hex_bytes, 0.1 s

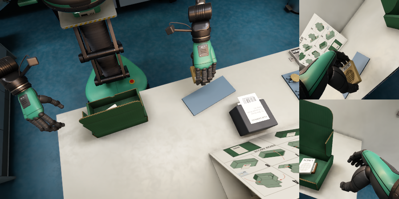R -337 591 200, 42 91 -2, 24 -13 -96, 63, tips 15 8 124, 21 86 125, 4 85 126, -13 86 121, -28 89 109. L 175 595 374, 13 99 1, -12 0 99, 70, tips 15 -5 124, 21 -89 125, 4 -90 125, -12 -87 121, -28 -86 109. Base. Camera 1565, -2 92 40, 100 2 0

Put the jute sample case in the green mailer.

80080080080080080059280080080080080080080080080080080080080080080092A80E7D68017F68DD6DB800800800800800800800800800800800800800800800800800800
